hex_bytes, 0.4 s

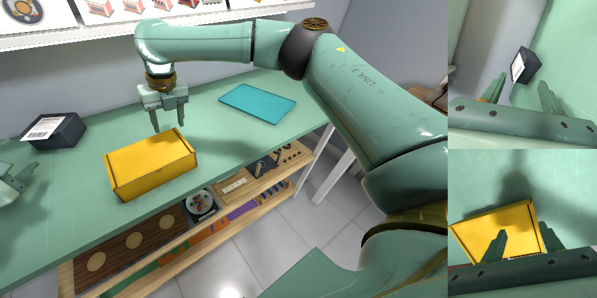R -158 318 407, -10 100 1, 86 8 51, 60. L -490 315 283, -26 27 93, 31 93 -19, 60. Base. Head -32 46. Camera 437, 0 72 70, 100 0 0

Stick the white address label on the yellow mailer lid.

80080080080080080074E5F47C4AB487199CAF0744800800800800800
